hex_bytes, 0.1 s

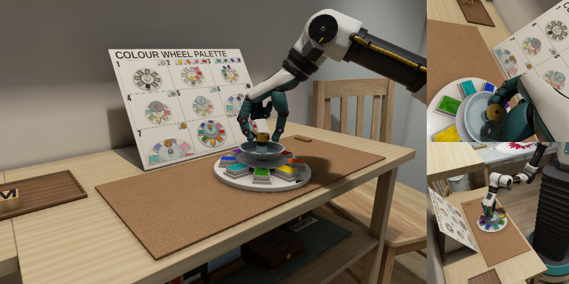R 102 166 601, 1 100 1, -95 0 30, 35, tips 15 22 125, 24 72 126, 6 71 126, -10 41 65, -21 39 59. Base. Camera 256, 0 29 96, 100 1 0

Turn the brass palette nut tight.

8008008008037FD590A36800800800800800800800800800800800800800800800800800800
